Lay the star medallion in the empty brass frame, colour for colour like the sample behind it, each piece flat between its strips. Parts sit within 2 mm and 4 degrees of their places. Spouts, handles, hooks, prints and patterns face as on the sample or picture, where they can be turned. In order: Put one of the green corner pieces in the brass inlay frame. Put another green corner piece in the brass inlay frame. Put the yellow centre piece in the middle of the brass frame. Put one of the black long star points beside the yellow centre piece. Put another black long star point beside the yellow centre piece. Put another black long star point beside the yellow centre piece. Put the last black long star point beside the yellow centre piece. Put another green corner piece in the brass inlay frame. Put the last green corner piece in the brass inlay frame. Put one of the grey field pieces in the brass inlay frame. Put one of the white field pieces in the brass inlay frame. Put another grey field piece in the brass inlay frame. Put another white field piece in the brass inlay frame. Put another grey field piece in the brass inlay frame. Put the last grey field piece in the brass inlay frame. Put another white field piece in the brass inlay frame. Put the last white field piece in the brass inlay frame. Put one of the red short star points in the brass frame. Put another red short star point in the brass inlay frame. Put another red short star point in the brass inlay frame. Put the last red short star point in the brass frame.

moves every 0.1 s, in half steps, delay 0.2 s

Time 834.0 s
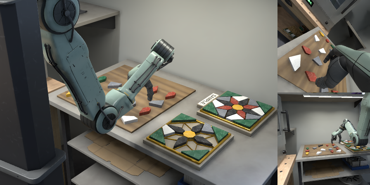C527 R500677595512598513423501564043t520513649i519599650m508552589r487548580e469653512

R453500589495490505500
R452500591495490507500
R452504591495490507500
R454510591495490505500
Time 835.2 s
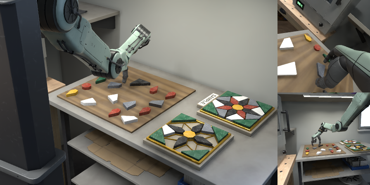C527 R472686646501600500412501547043t519513649i519599650m508552589r487548580e471624556

R499506508
R500504502
hold
hold
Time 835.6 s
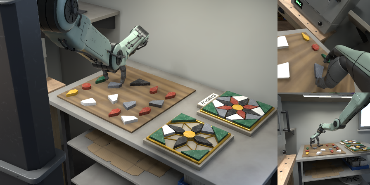C527 R471688649500600500412500547043t519513649i519599650m508552589r487548580e471621559

hold
R502512498t500504500i500496500
R502526498t500505500i500495500
R502526498t500505500i500495500
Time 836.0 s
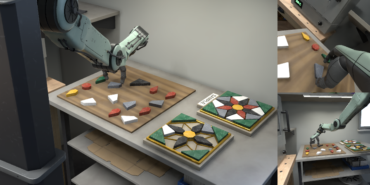C527 R471689649500600500412500547043t519513649i519598650m508552589r487548580e471621559

R500518500t500504500i500495500
R500510500t500504500i500495500
Rt500504500i500495500
Rt500504500i500495500
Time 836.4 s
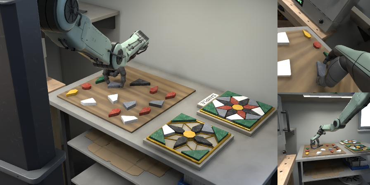C527 R471693649500600500412500547034t519519649i519592650m508552589r487548580e472621559

R500500498500498500500t500501500i500498500
Rt501505499i501494499m500500498r500500498
R500500500t501509499i502491499m500499496r500500496
Rt500510499i501490499
Rt500511499i501489499m500500496r500500496
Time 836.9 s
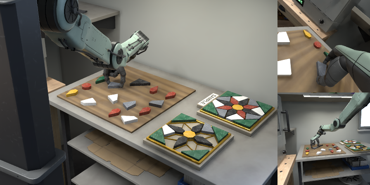C527 R471693648500600500411500546031t520520649i520589650m508552587r487548578e472620560

R500500500i501489498m500500496r500500497
Rm500500496r500500497
R500498500m500500496r500501497
R500486500
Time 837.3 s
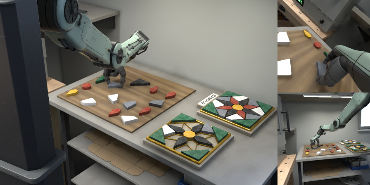C527 R471693649500600500411500546030t519521649i520589650m508552583r487548574e472620560

R500472498t501512498m500500496r500501497
R503456494500502500500
R507448487500506500500m500501497r500501497
R513454474500512500500
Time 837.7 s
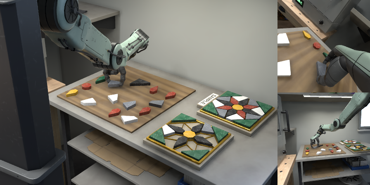C527 R471688648500600500412500547030t520521649i520589650m508552578r487549570e471622558

R520466459500516500500
R526476446500518500500t501510499m500501499r500502499
R531484435500524502500
R534492427498528502500
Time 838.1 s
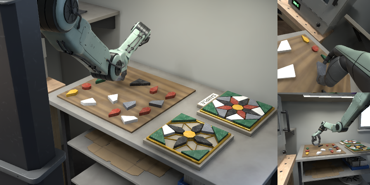C527 R476679640501600501418500557030t520521649i520589650m508553576r487551568e471633548

R540498418498530502500
R544500409498534500500
R547502403498536500500
R547500403498536500500
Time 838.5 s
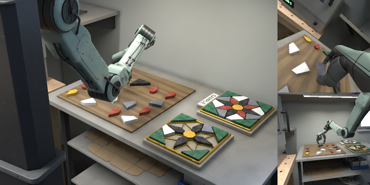C527 R484678622500600501433500574031t520521649i520589650m508554576r487552567e469645530

R546500405498536500500
R546502405498536502500
R549504403498536502500
R549502403498536500500
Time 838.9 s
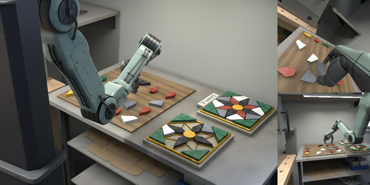C527 R493678603500600501453499588031t520521649i520588650m508554576r487552567e465654512

R547502403498536500500
R546502405498536500500
R549502403498536500500
R549502403498536500500
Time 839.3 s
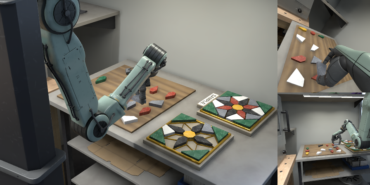C527 R504678582500600501479499598031t520521649i520588650m508554576r487552567e459658497

R549504403498536500500
R548506405498536500500
R548510405496536499500
R548516405496536499500
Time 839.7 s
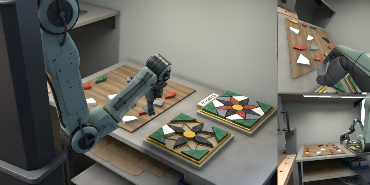C527 R514678560500600501507499600031t520521649i520588650m508554576r487552567e451660488

R546520409498536500500
R543522414498532500500
R536522429498526500500
R529520444498522500500
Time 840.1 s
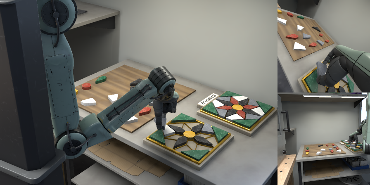C527 R524681540499600501534499594031t520521649i520588650m508554576r487552567e445660484

R519516463496516497500
R512510478498508498500
R506506489498504500500
hold
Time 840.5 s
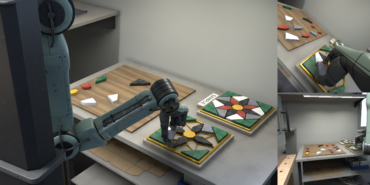C527 R530685529500600501547499588031t520521649i520588650m508554576r487552567e442660483

hold
hold
hold
R500504502
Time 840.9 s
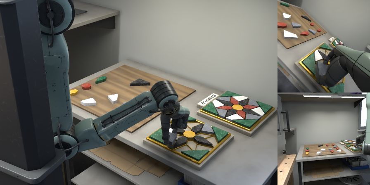C527 R530686528500600500548500588031t520521649i520588650m508554576r487552567e442660483

R499510504
R499514504
R500516502500498498500
R500512500
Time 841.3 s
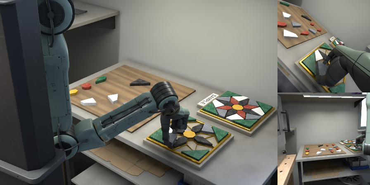C527 R530688529500600500548500588031t520521649i520588650m508554576r487552567e441660483

R500508500500500500500
hold
hold
hold
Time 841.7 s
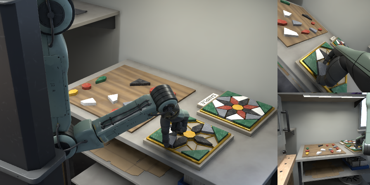C527 R530690529500600500547500588031t520521649i520588650m508554576r487552567e441660483

Rt500506499i500495499
Rt500501500i500500501
Rt500499500i500501500
Rt500499500
R500502500t500499500i500501499
Rt500499500i500501500
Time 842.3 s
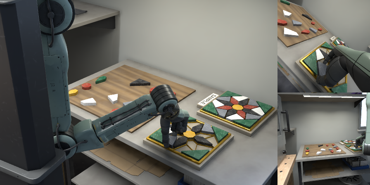C527 R530690529500600500547500588033t520519649i519590650m508554576r487552567e441660483

Rt500495500i500505500m500500501r500500501
Rt500492500i500508500m500499506r500498505
Ri500507500m500498509r500499506
Rt500498500m500498509r500499506
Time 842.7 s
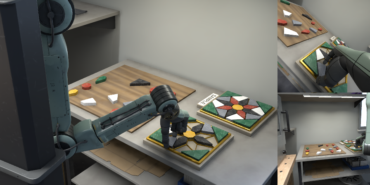C527 R530690529500600500547500588040t520515649i519595650m508553577r487551569e441660483

Rm500500507r500499506
Rm500501505r500498505
Rr500498504
R500498500r500499503
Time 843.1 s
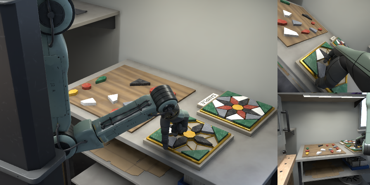C527 R530690529500600500547500588043t520513649i519598650m508552588r487549577e441660483

R500490500
R498480500
R498470502
R495460505500502500500
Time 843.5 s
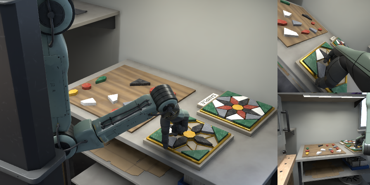C527 R530688529500600500547500588044t520513649i519599650m508553589r487548580e441660483

R485458517500506500500
R469462533500512500500
R457474547500518500500
R449486554500522500500
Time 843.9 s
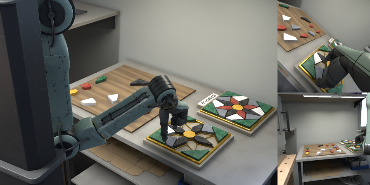C527 R527680532501600500550500586044t520513649i519599650m508553589r487548580e441660483

R445492557502522500500
R447498555502520500500
R451504554502518500500
R452508552502518500500
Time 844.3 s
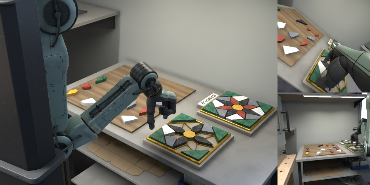C527 R516677544501600500564500577044t520513649i519599650m508553589r487548580e435659478

R452514552500520502500
R452518552500520502500
R451522554502520500500
R449526554502520500500
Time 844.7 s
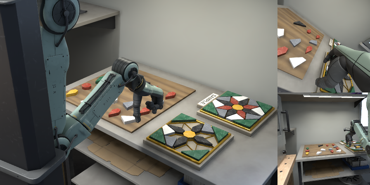C527 R504680557500600499576501565044t520513649i519599650m508553589r487548580e436659473

R452526548502518500500
R460524541502516500500
R472520531502512502500
R484514519500506502500
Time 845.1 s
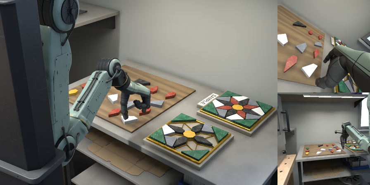C527 R495685566501600500584499555044t520513649i519599650m508553589r487548580e440659473

R492510511500502500500
hold
R498502500
hold
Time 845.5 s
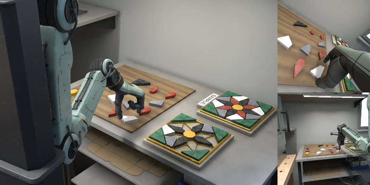C527 R491688570501600500586500551044t520513649i519599650m508553589r487548580e441660475

hold
hold
R500514500t500504500i500496500
R500526500t500505500i500495500
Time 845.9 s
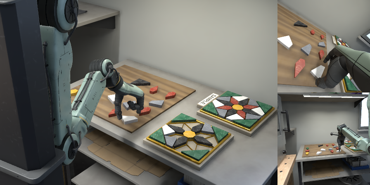C527 R491688570500600500586500551044t520513649i519599650m508553589r487548580e441660474

R500524498t500505500i500495500
R500518500t500504500i500495500
Rt500504500i500495500
R500502500t500504500i500495500
